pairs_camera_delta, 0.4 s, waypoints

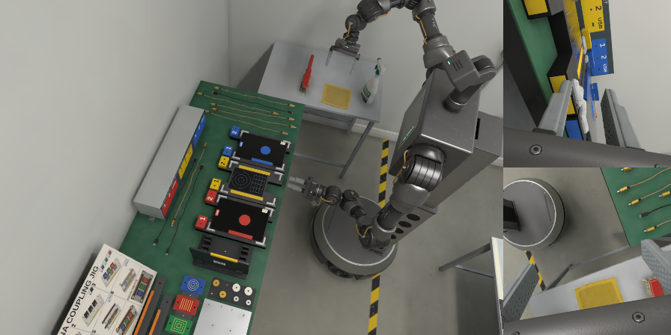R 419 -480 1604, -18 74 64, -91 -38 18, 110. L 190 72 1630, -94 -29 16, 14 -79 -60, 32. Base. Camera 1475, 5 -51 -86

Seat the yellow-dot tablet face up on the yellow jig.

R: position x=+0 y=+0 z=+0 | L: position x=-40 y=+113 z=-91 rotation rx=-20.5 ry=-5.4 rz=+2.2 | base forward=+0 left=+0 turn_left=+0.0
